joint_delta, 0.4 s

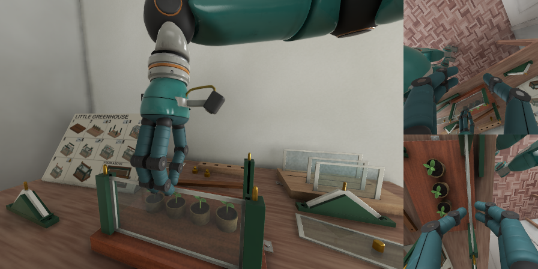R joints 105 50 -85 107 107 -78 -64, 397 -59 148, -7 6 -100, -77 63 9, 14, tips 0 -16 145, 12 15 146, -12 15 147. L joints 115 89 -73 123 -57 100 77, 315 255 312, 0 0 -100, 97 26 0, 45, tips 0 32 146, 12 -31 147, -12 -31 147. Torso joints 482. Base. Head -22 8. Camera 194 -34 247, 92 -37 -14, -37 -93 0

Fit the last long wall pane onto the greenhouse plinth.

R538591519514554458580501t500500500m500500500 L500499500500500500501501t500500500i500499500m500500500
